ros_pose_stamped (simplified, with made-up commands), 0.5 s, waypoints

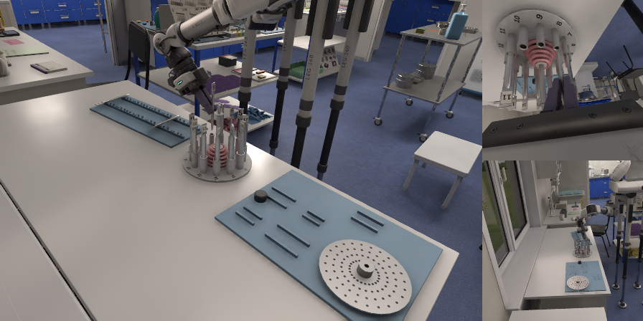R 536 88 142, -20 62 -76, -95 -32 -1, 7. Base. Camera 1138 751 529, -64 -56 -53, -69 72 7
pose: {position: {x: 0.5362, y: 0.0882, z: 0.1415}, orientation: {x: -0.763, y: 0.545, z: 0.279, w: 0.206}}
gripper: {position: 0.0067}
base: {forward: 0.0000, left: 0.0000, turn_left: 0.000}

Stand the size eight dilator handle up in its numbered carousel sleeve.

pose: {position: {x: 0.5372, y: 0.0880, z: 0.1117}, orientation: {x: -0.761, y: 0.549, z: 0.277, w: 0.204}}
gripper: {position: 0.0000}
